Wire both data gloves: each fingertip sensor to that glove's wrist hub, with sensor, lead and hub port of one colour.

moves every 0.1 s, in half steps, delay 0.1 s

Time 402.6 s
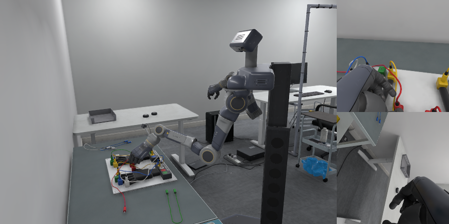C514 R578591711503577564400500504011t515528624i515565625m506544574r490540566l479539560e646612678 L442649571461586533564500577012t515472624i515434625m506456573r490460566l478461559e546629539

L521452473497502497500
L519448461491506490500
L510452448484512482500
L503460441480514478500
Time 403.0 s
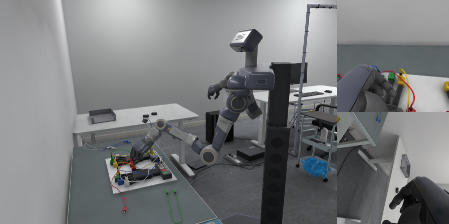C514 R578591711503577564400500504011t515528624i515565625m506544574r490540566l479539560e646612678 L446639564466589530567500575011t515472624i515435625m506456574r490460566l479461560e546629537

L499470442477514477500
L496478442477516477500
L495484440477516477500
L495490440476516479500
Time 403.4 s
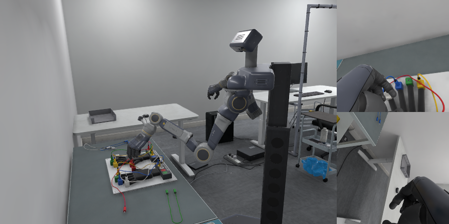C514 R578591711503577564400500504011t515528624i515565625m506544574r490540566l479539560e646612678 L446634551485597517575500566011t515472624i515435625m506456574r490460566l479461560e538624535

L495494443474516480500e473480476
L495496443474514483500
L493498442474514483500
L493502442473516481500
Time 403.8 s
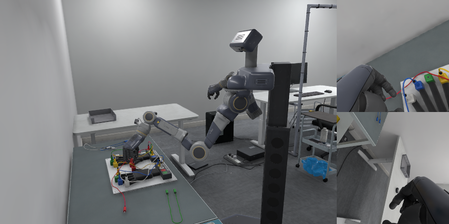C514 R578591711503577564400500504011t515528624i515565625m506544574r490540566l479539560e646612678 L445633538501600498582500557011t515472624i515435625m506456574r490460566l479461560e532620530

L493506442473516484500
L495510443473514484500
L495512443473514484500
L495516443472516487500
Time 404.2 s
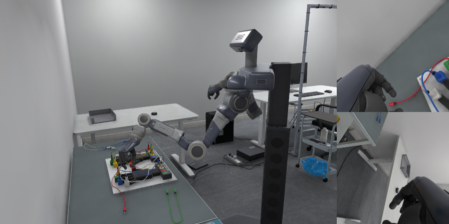C514 R578591711503577564400500504011t515528624i515565625m506544574r490540566l479539560e646612678 L444634524513596476588500547011t515472624i515435625m506456574r490460566l479461560e529617526

L496520445471516488500
L497526443471516488500
L497530443471516488500
L496536445469514490500
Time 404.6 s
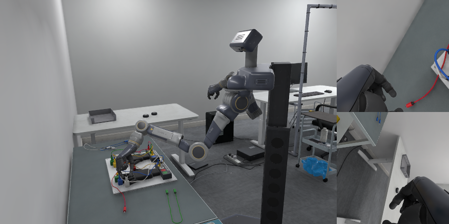C514 R578591711503577564400500504011t515528624i515565625m506544574r490540566l479539560e646612678 L443639511517587454594500535011t515472624i515435625m506456574r490460566l479461560e530617522

L496544445471514491500
L499552448472514493500e521510481
L501560453473514494500e521510484
L502558463480510496500
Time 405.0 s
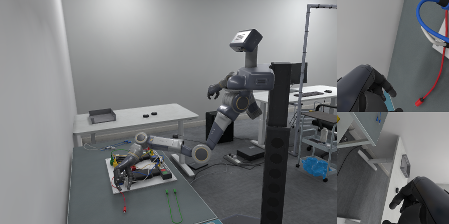C514 R578591711503577564400500504011t515528624i515565625m506544574r490540566l479539560e646612678 L442648499518575436596500527011t515472624i515435625m506456574r490460566l479461560e533619519

L504548475490506498500
L504530486
L503512495
hold
